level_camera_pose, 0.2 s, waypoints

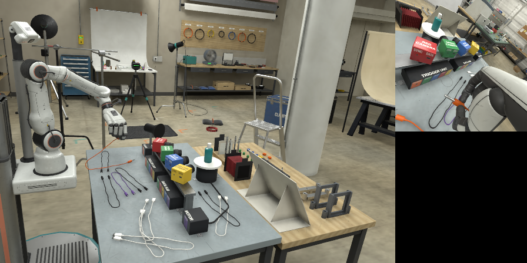R -427 636 1672, 0 100 0, 75 0 -66, 0, tips 25 53 154, 26 80 156, 9 64 89, -14 61 80, -31 60 72. Base. Camera 836, 2 31 95, 100 -8 0
R393659668500600500575500434000t500500500i500500500m500500500r500500500l500500500 B500500500

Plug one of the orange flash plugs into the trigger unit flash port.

R394661667500600500574500432000t504524487i505476485m500500501l501500500
